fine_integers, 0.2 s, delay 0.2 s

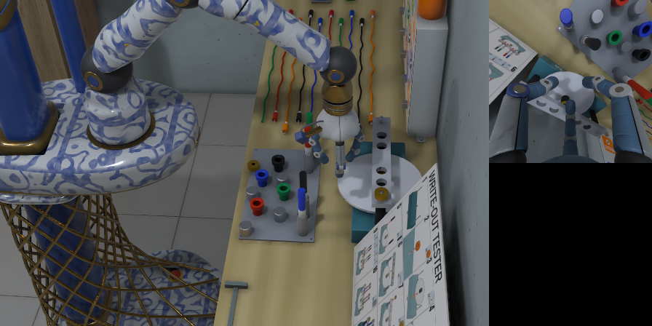R 557 -116 160, 1 -1 -100, -10 99 -1, 43, tips 0 -30 147, 26 15 146, -26 15 146. Base. Camera 544 -1331 1302, -11 72 -68, 99 8 -7
55690,-11584,15994,-1602,31290,-91,4346,0,-2994,14688,2553,1473,14634,-2583,1481,14649,0,0,0

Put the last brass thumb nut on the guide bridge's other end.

48384,-6180,14907,-6030,30817,-1,4358,0,-3001,14685,2569,1470,14629,-2598,1479,14644,5,4,0
